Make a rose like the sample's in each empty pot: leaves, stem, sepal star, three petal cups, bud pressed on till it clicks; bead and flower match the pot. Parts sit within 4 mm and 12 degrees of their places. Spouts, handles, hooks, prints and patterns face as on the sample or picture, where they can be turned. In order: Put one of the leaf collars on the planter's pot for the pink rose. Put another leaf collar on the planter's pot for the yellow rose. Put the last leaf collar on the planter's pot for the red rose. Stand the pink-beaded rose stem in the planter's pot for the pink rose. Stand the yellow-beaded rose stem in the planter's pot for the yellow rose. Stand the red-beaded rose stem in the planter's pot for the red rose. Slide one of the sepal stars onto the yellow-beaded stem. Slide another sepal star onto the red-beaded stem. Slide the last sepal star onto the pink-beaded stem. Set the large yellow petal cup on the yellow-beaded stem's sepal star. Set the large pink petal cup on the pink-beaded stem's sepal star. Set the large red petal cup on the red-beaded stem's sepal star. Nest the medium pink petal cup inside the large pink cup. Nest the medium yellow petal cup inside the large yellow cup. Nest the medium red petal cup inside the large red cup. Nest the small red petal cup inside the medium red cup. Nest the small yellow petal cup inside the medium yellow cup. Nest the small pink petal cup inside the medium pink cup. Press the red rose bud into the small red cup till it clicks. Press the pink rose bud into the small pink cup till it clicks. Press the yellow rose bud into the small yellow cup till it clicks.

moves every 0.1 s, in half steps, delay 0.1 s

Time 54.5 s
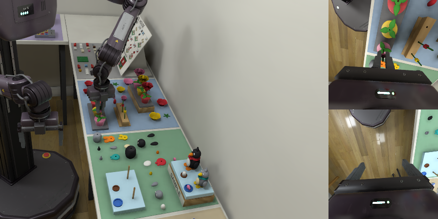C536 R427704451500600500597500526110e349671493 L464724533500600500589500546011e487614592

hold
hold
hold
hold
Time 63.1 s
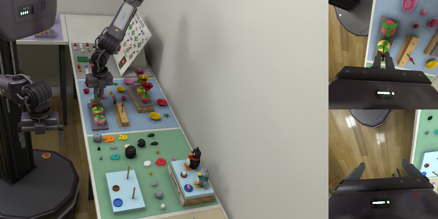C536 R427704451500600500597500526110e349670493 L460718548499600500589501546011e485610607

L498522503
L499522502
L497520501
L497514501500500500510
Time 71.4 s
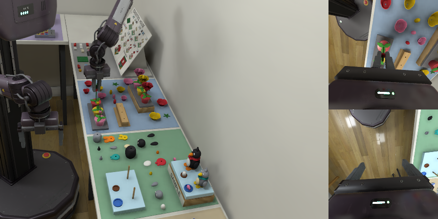C536 R427704451500600500597500526110e350671493 L454718564500600500589500546011e479608623

hold
L498508499
L498518499
L498522499
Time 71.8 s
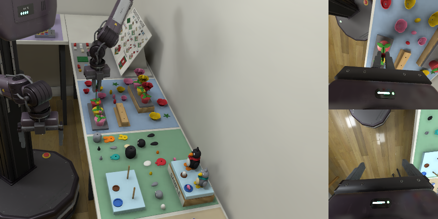C536 R427704451500600500597500526110e350671493 L454719564500600500589500546011e479608623

L498522499
L497518501
L497514501500500500510
hold
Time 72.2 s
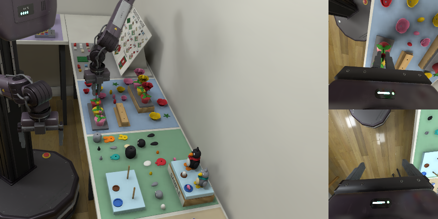C536 R427704451500600500597500526110e350671493 L454723564500600500589500546011e480611621

hold
hold
hold
hold
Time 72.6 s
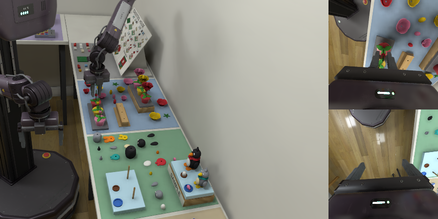C536 R427704451500600500597500526110e350671493 L454724564499600500589501546021e480611621

L500500500
hold
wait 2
L497476501
L497454501
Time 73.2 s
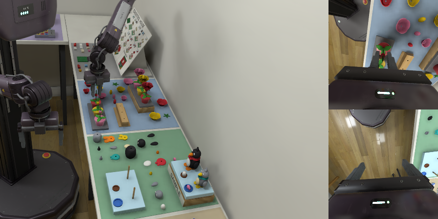C536 R427704451500600500597500526110e350671493 L454725564499600500589501546021e480611621

L497446508500504500500
L497450519500508500522
L500464540500520500500
L502482560500532500500
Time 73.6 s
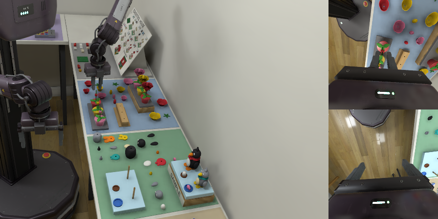C536 R427704451500600500597500526110e350671493 L455713567500600499591501542021e475605631

L499494573500536500500e432486585
L493504578500536500500
L486518588501536498500
L482530591501538498500
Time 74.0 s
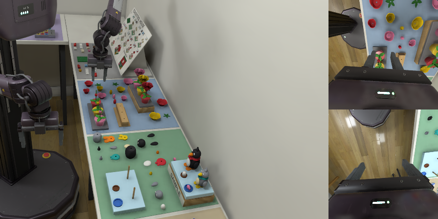C536 R427704451500600500597500526110e350670493 L454712581499600500598501520043e463602645

L483538589500538500500
L484542585500538500500
L487548580501538498500e476484515
L487554572500536500500e498492503
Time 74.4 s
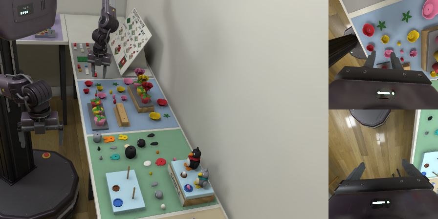C536 R427704451500600500597500526110e350670493 L451720601499600500600501492043e448597655

L491550558500532500500e509502496
L496542543498526499500e513508494
L498532529498516499500
L497524519501508498500
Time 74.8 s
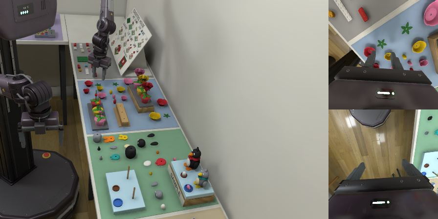C536 R427704451500600500597500526110e350670493 L450732614499600500595501468043e448597655

L496514510
L496504502500500500500
hold
hold
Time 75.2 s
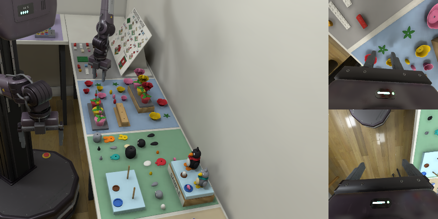C536 R427704451500600500597500526110e350670493 L449735617499600500594500465043e450599654

L498512499
L497526501
L496532500500502500500
L496534500
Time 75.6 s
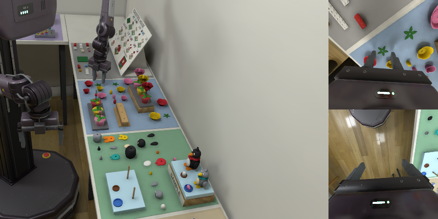C536 R427704451500600500597500526110e350670493 L449740617499600500594501465043e454602652

L496526500e513524487
L497516501e503516495
L497506501
hold
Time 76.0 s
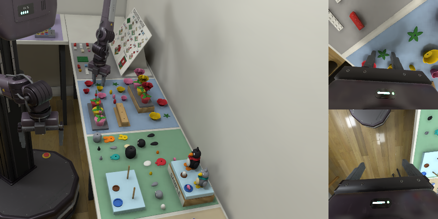C536 R427704451500600500597500526110e350670493 L449744617499600500593501464043e456606650

L498500499500502500497
L498500499
L498500499500500500500
hold
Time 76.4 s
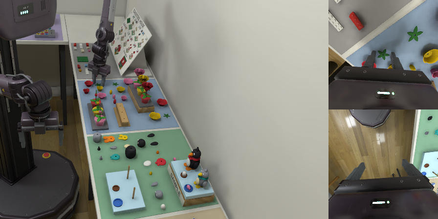C536 R427704451500600500597500526110e350670493 L449744617500600500593500464043e456606650

hold
L498500499500500500497
hold
L498500499500500500497
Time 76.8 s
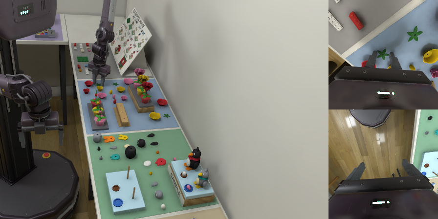C536 R427704451500600500597500526110e350670493 L449744617500600500593500464037e456606650

hold
L497500501500500500497
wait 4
L496476500
L497452498
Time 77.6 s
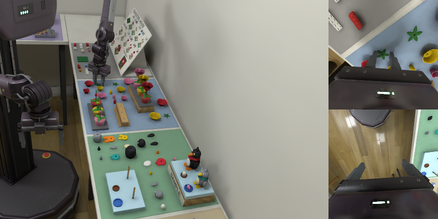C536 R427704451500600500597500526110e350670493 L449744617500600500593500464035e455604651

L500432481
L502422463500498500500
L505422444
L508430429500496500500
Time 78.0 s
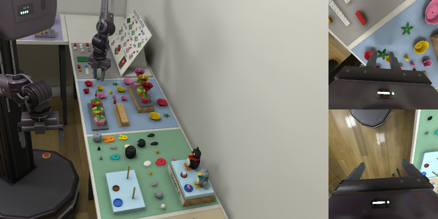C536 R427704452500600500597500526110e350670493 L450731614500600500594500465035e449597655

L511442417
L509452411502496501500
L511466405502496501500
L511478400500496500500
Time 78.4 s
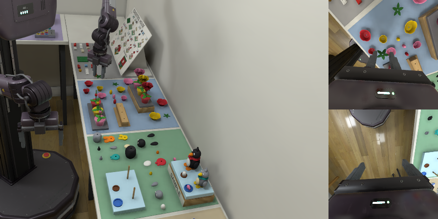C536 R427704451500600500597500526110e350670493 L452718596500600500594500467035e451598653

L511484398500494500500e576556433
L511486398500494500500e579550418
L511488398500494500500
L510490399
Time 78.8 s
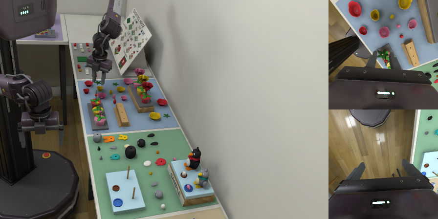C536 R427704451500600500597500526110e350670493 L455714574500600500596500470035e467609639

L508492406500496500500
L506494416500496500500
L505494432500496500500
L505496448
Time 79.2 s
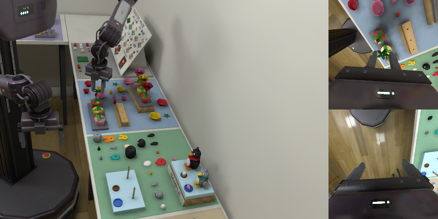C536 R427704451500600500597500526110e349670493 L458712554499600500596501473035e479617620

L503500466500498500500
L500500478
L500500488
hold
